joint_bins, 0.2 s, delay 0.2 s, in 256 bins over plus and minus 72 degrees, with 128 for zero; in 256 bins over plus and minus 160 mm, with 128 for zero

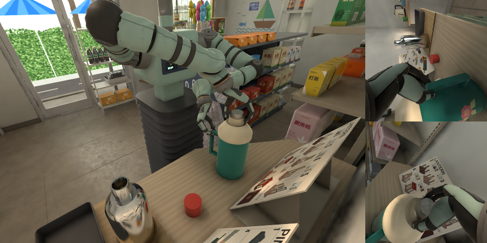R joints 105 52 -103 113 -128 49 -127, 465 -54 260, 0 0 -100, 84 54 0, 49, tips 12 7 105, 19 70 105, 3 68 105. L joints 68 23 -87 118 34 -89 53, 377 -74 159, 69 15 -71, -22 98 0, 12, tips 13 -26 104, 18 -50 106, 3 -51 105. Torso joints 392. Base. Camera 746 -506 559, -68 52 -53, 63 78 -4

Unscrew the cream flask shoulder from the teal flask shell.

133 117 127 126 119 160 159 231 128 127 128 128 132 128 128 134 127 128 128 128 128 128 128 128 0 128 128 128 128 128 128 128 128 128 128 128 128 128
